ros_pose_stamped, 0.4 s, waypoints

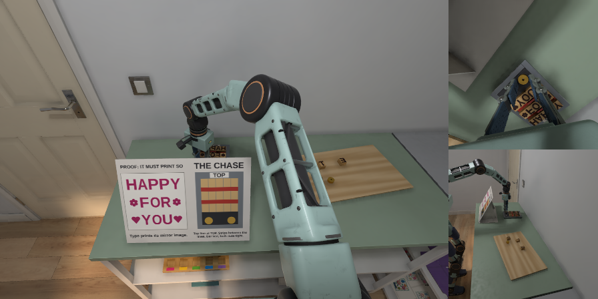R 615 206 867, -1 0 -100, 55 84 -1, 31. Base. Camera 1 132 1567, 71 -2 -71, -3 -100 0
pose: {position: {x: 0.6151, y: 0.2061, z: 0.8669}, orientation: {x: -0.286, y: -0.958, z: 0.003, w: 0.002}}
gripper: {position: 0.0310}
base: {forward: 0.0000, left: 0.0000, turn_left: 0.000}

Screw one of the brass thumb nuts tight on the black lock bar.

pose: {position: {x: 0.6153, y: 0.2070, z: 0.8559}, orientation: {x: -0.021, y: -1.000, z: 0.005, w: 0.001}}
gripper: {position: 0.0191}
base: {forward: 0.0000, left: 0.0001, turn_left: 0.000}
